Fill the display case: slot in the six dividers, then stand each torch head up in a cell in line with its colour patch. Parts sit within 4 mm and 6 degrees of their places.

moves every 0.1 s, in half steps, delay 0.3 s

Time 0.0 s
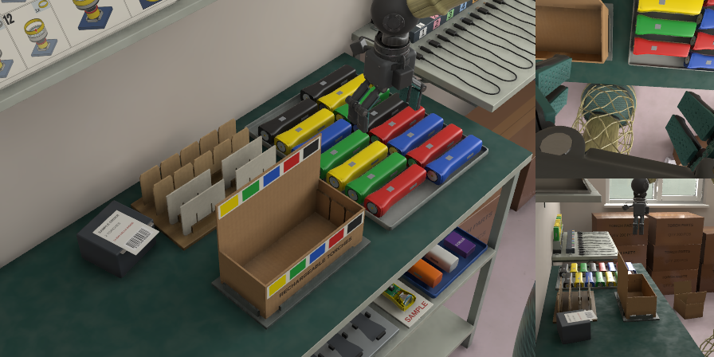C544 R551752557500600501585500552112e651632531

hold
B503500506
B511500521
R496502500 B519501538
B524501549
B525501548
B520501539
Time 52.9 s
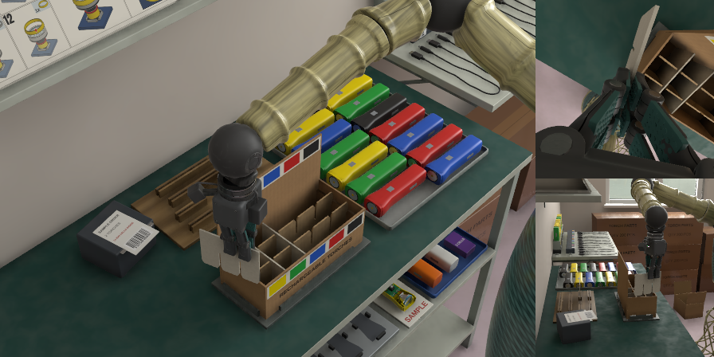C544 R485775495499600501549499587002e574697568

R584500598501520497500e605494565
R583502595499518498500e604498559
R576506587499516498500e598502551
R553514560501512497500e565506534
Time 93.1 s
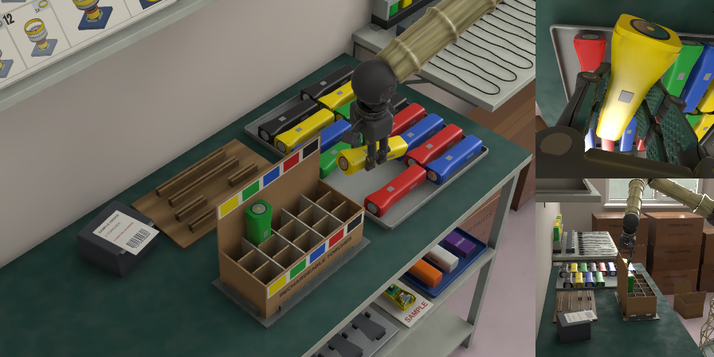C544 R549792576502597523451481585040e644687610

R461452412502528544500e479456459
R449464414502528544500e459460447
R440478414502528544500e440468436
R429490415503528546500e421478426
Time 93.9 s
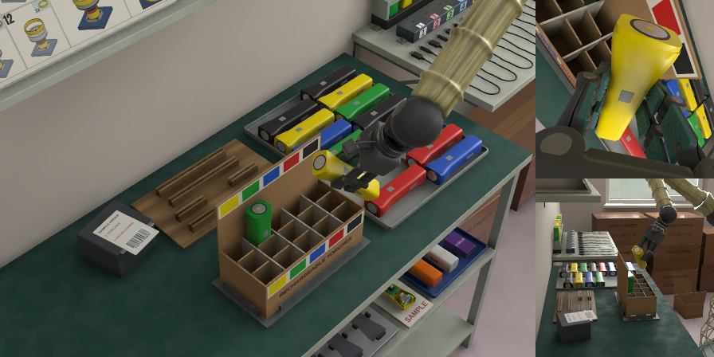C544 R531774538452580536510464593040e636669591

R414502416505528545500e396530389
R414502416505528545500e399538383
R414504421505528545500e406546379
R414504434505526545500e418554385
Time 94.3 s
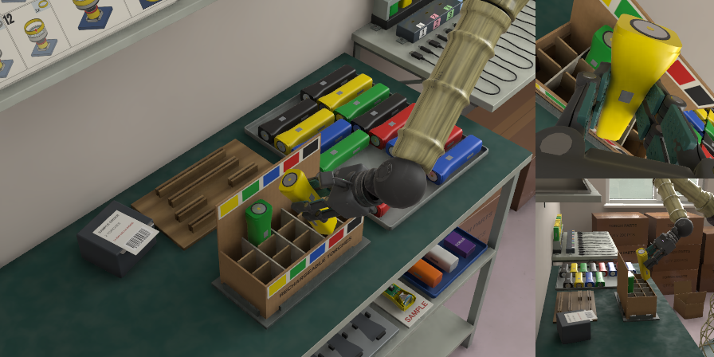C544 R513775520438561550541470586040e614671570

R415502454505524540500e432556402
R425500498504518529500e456546446
R437500539502510517500e478534489
R456500554500504509500
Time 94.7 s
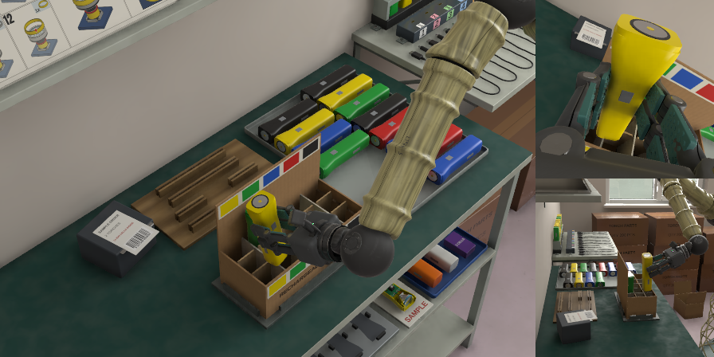C544 R494775504434539564564486575040e595680545

R475498547
R488498524
hold
R501500502
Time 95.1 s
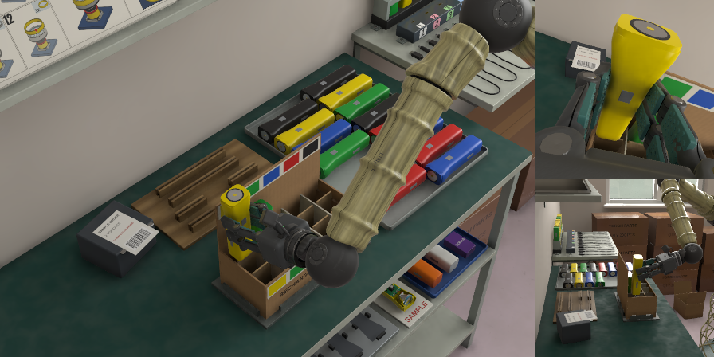C544 R482775510434530569571493571040e589688539

hold
hold
hold
R501498502
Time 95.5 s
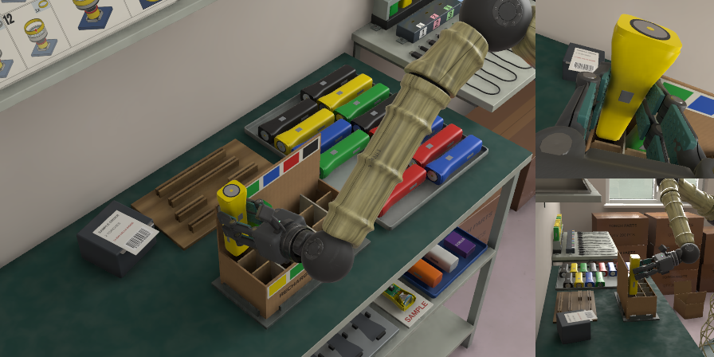C544 R481775512434530569571493571040e589688540

hold
hold
hold
R501504506
R501510511
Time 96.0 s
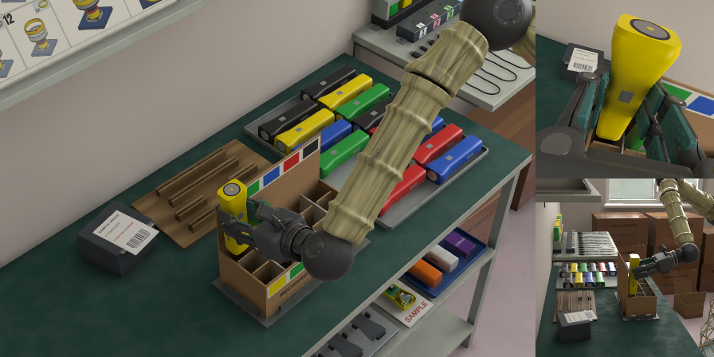C544 R481775512434530569571493570040e589688541

R500526509
R499540503
R499554498499500498500e484536499
R500562500496500497500e484540504
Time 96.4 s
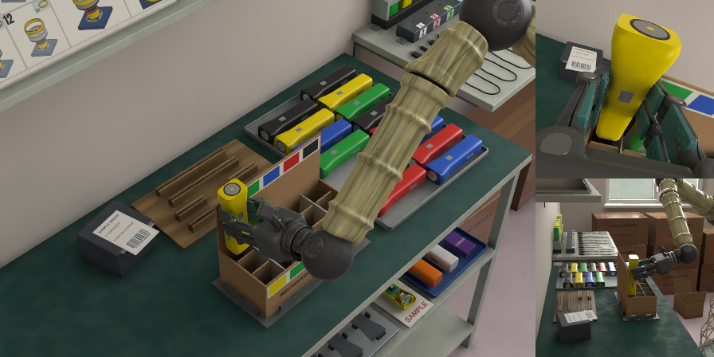C544 R481776514434530569571493570040e589688541

R505562506493500504500e487542514
R509554509489500510500e491534518
R508532507
R504510503496500502500
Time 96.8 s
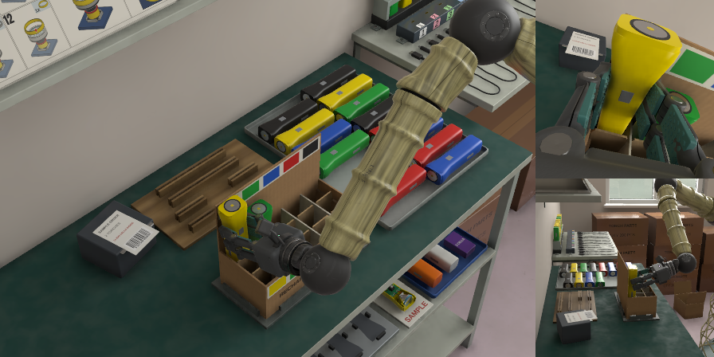C544 R481789514435532568571494570040e586695541

hold
hold
R500500500500500500510
R500498500500500500505
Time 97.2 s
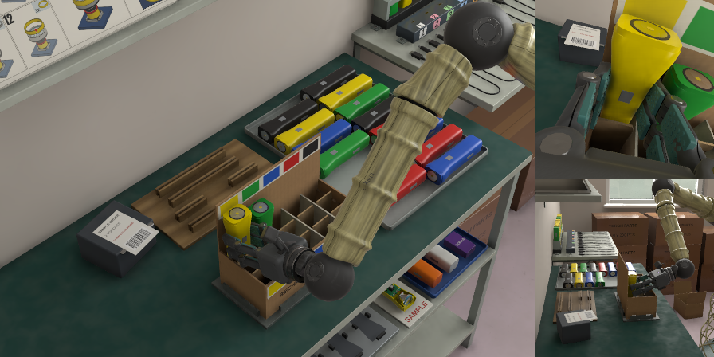C544 R482795515433533567571500571040e585700544

hold
hold
R500500500501500502507
hold
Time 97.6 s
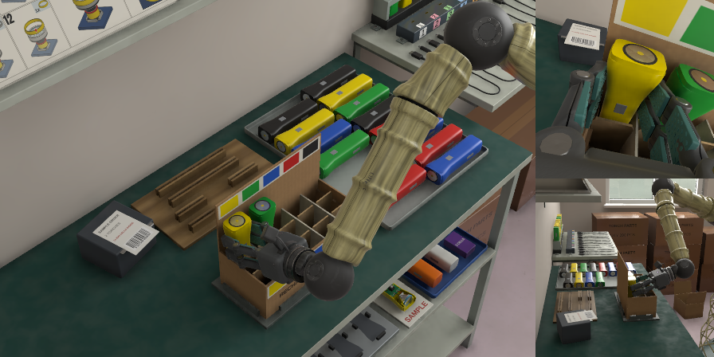C544 R482795516433533567571500571048e585700544

hold
hold
hold
hold
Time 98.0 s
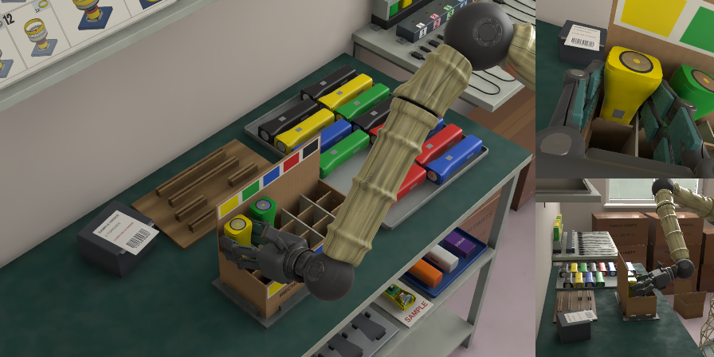C544 R482795516433532567571500571055e585700543

hold
hold
hold
R502486495
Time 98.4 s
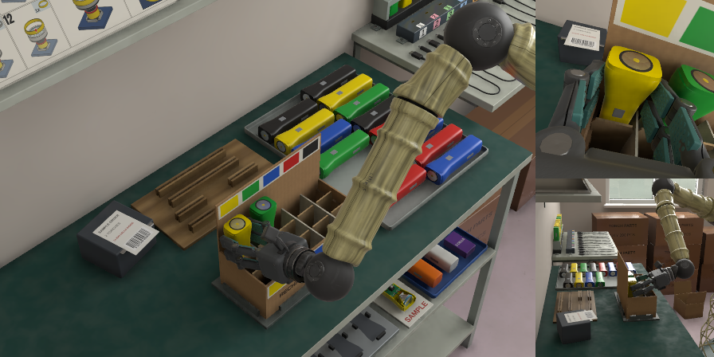C544 R482795516433532567571500571055e585700543

R503470489
R508454485
R510448484e514468502
R512444485e516468505
R516444487499500498500
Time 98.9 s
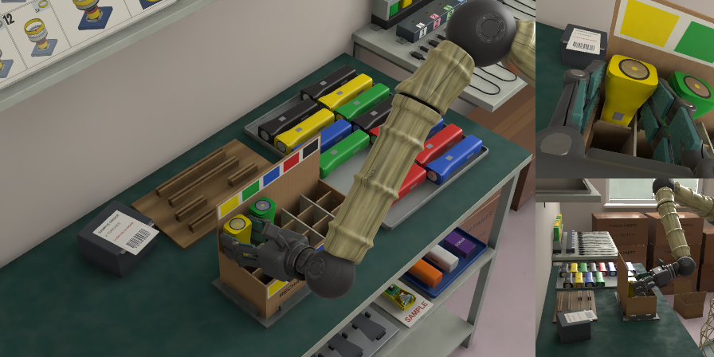C544 R483791514433532567571500571055e586698543

R529448490500496496500
R543452496500494491500
R565468521501486479500
R583482547500480469500e573444589
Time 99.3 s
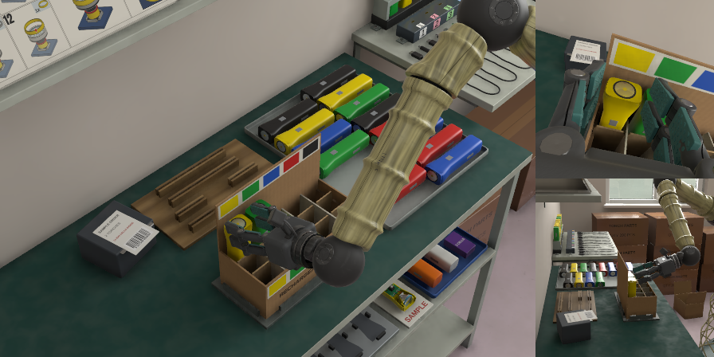C544 R486779511433533567570500571055e589690544

R597490567499476462500e588448610
R601492574498474461500e601450612
R603492573497472459500e610456610
R604494570499472458500e615464605
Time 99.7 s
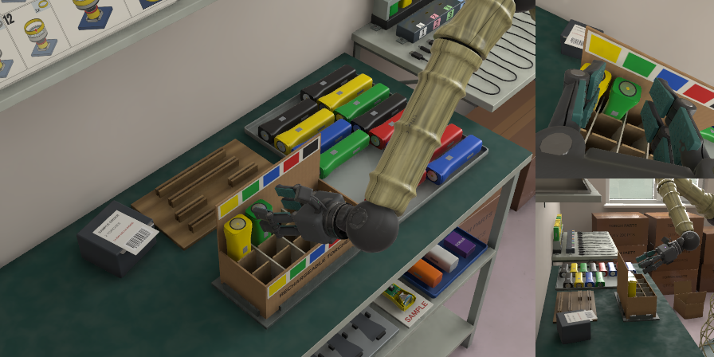C544 R501773517432544559561488579055e600678555

R606494574499472458500e618474599
R604496575499474458490e621480591
R602500576499474458500e619490583
R601506574498472456500e616500577
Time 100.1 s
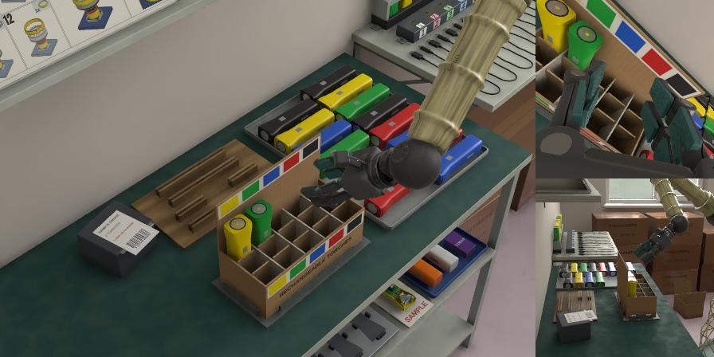C544 R523771533438564545537474589055e623668578

R600518577498472456500e607512573
R597528578499472455500e596522568
R591538581499472455500e583532561
R589546580499472455500e573540555
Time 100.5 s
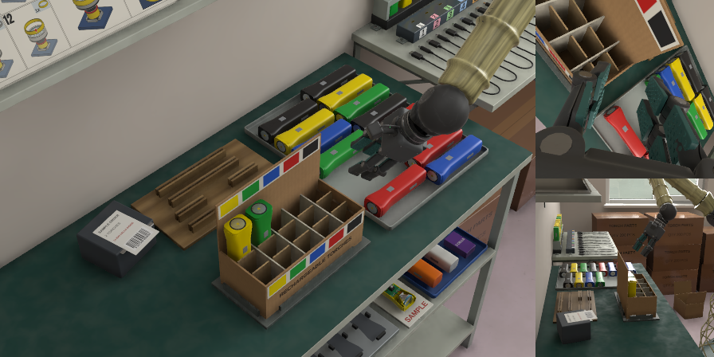C544 R545772549452581533509467594045e648666597

R586554579499474458500e560544548
R581560580499474458500e549544542
R581562580500472457500e539542536
R583562579500472457500e533540530
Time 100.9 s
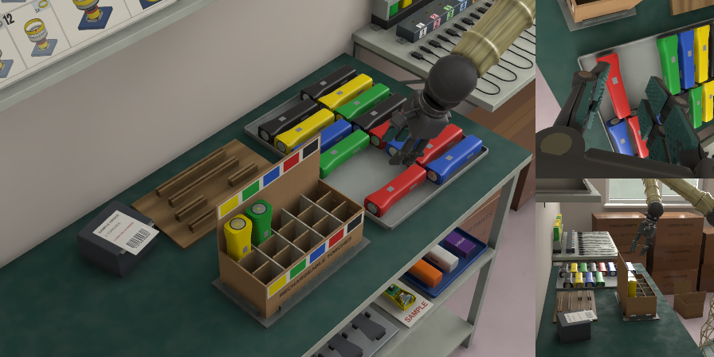C544 R564780566474593524478470593045e667673611

R583560579500474457500e529536526
R581560580500474457500e524534524
R578558577500474460500
R572554571500476464500
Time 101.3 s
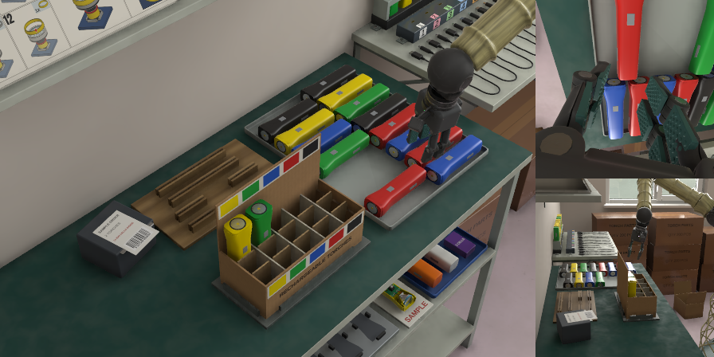C544 R582793584498598521452481586045e677682620

R556538552501482472500
R535524534502488481500e495510503
R517512516e496506502
Re498504501
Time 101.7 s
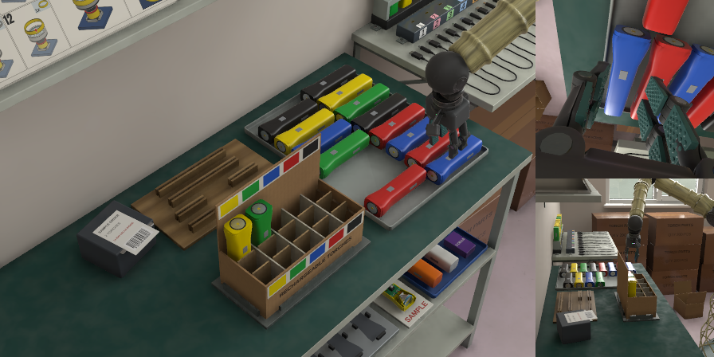C544 R597805599520595522434497575045e682689624

R500498500502500499500
R499498498
R499502498
R502514499
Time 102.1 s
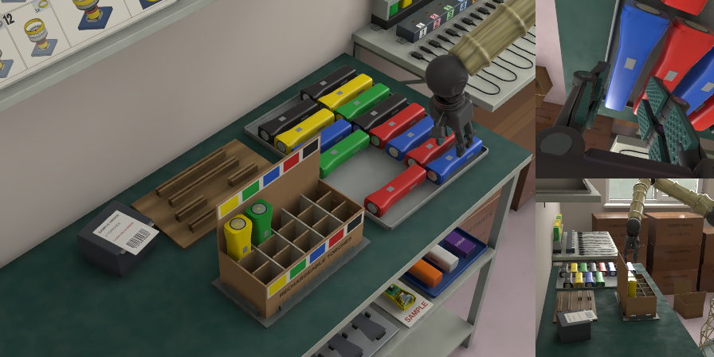C544 R601807602525594523432500573045e682690625

R502528499
R500542500e482518505
R499546498500498500500e478522505
R499542498e479518504
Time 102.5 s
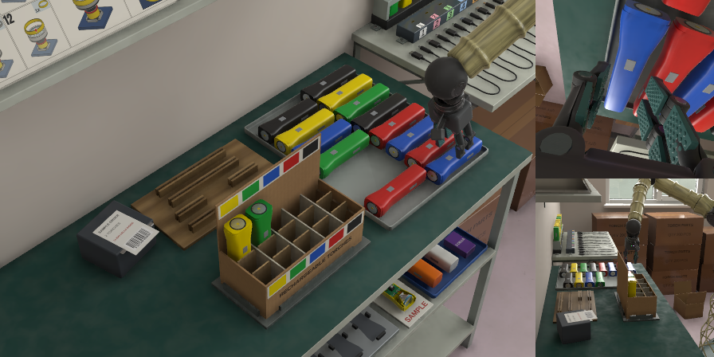C544 R601809602525594524432500573045e681690625

R502532499
R502518499
hold
hold
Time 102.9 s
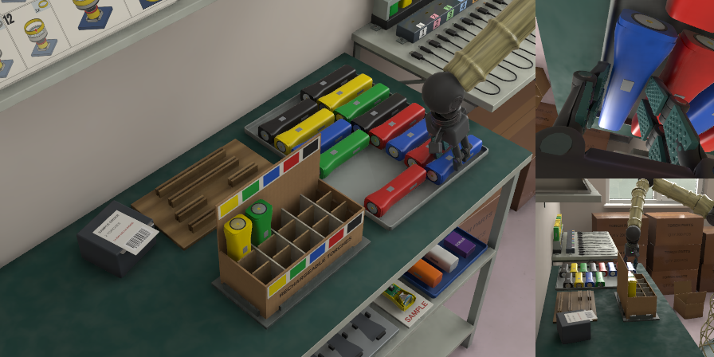C544 R600819602525594524431500572045e676694625

R501500497500500500488
hold
hold
R500498500
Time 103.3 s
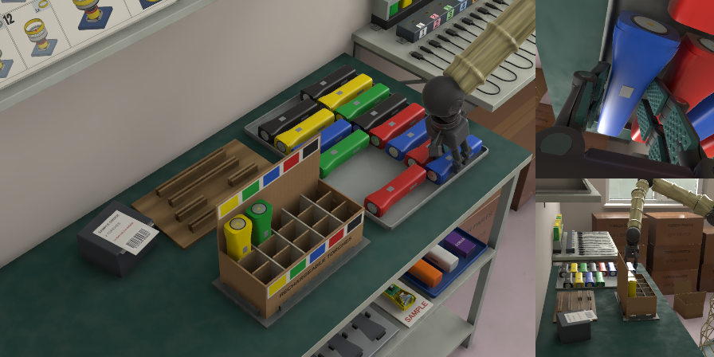C544 R600820602525594524431500572045e675694625

hold
hold
R499498498500500500504
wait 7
R501498497
hold
R499498498
hold
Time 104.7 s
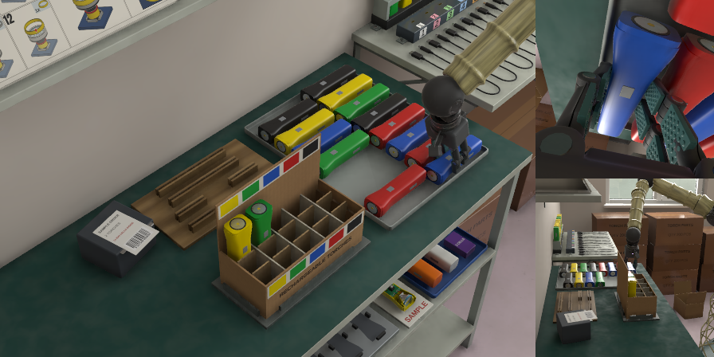C544 R600820602525594524431500572039e675694625

R499496498
R501482497
R499462498
R494436492500504504500e529480496
R484416481500508509500e537480497
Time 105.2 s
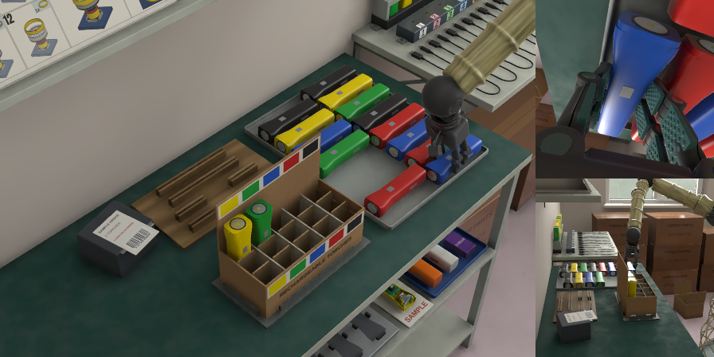C544 R600820602525594524431500572039e675694625

R462418461500516522500e531478495
R439432443500526536500e514478493
R429442431501530542500e502478490
R428444429500530543500e496478488
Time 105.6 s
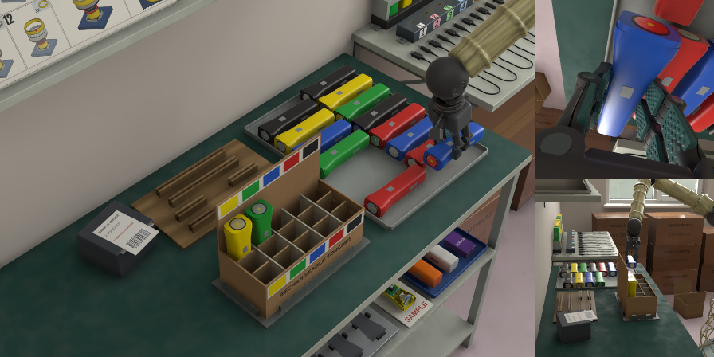C544 R598805599520595523434496575039e681690625

R428444429499530546500e493476486
R426444430499530546500e485472483
R425444428499530546500e476470479
R425444428499530546500e467466474
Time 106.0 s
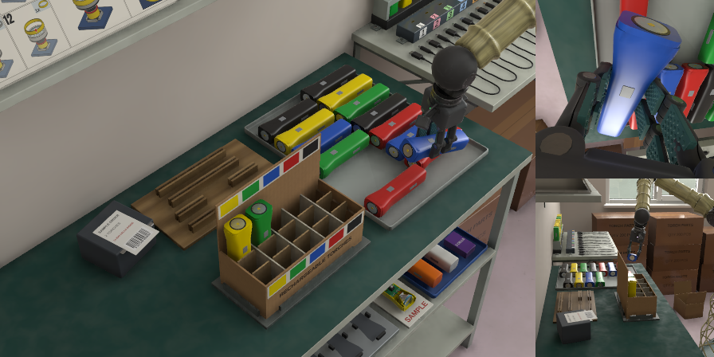C544 R583793585495598521456479587039e682685622

R428446429499530546500e457464468
R426448430499530546500e446466465
R422454432499530546500e434470460
R420462436500530547500e421476455
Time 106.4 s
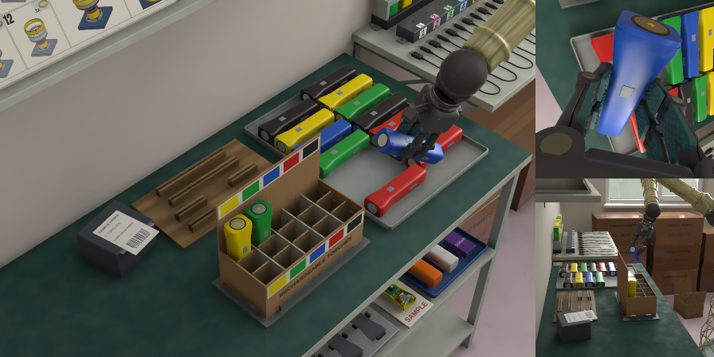C544 R567781570469592525486469594039e677678617

R415474440501530546500e404486453
R410482443501530545500e392498448
R404494448499530546500e382510441
R401504452500530547500e375520436
